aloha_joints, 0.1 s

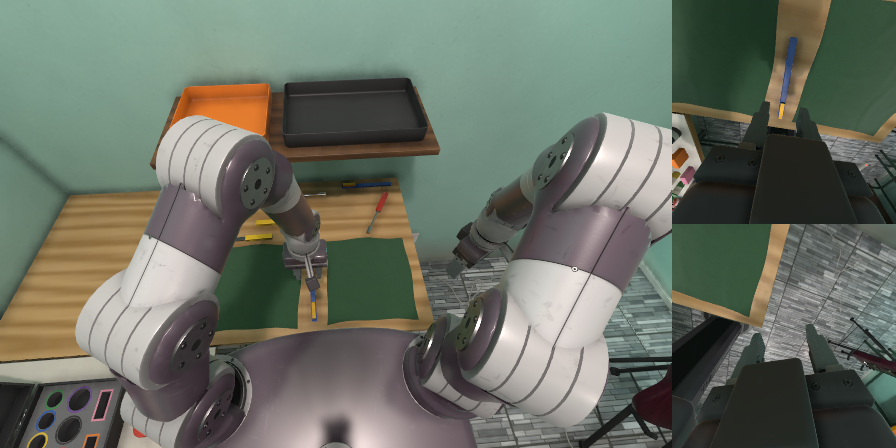R joints 33 -5 45 113 1 27 -62, 287 -337 944, 1 0 -100, 47 -88 0, 60. L joints -31 20 29 113 0 18 29, 329 31 887, 0 1 -100, -3 -100 0, 40. Torso joints 709. Base. Head -6 56. Camera 12 -8 1573, 55 -5 -83, -10 -100 0
[-0.533, 0.355, 0.505, 1.978, -0.006, 0.308, 0.512, 0.43, 0.583, -0.094, 0.779, 1.974, 0.013, 0.475, -1.088, 0.64, 0.709, 0.000, 0.000, 0.000, -0.099, 0.980]

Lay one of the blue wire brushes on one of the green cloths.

[-0.535, 0.347, 0.499, 1.984, -0.006, 0.317, 0.514, 0.43, 0.586, -0.103, 0.774, 1.977, 0.013, 0.486, -1.090, 0.64, 0.692, 0.000, 0.000, 0.000, -0.097, 0.979]
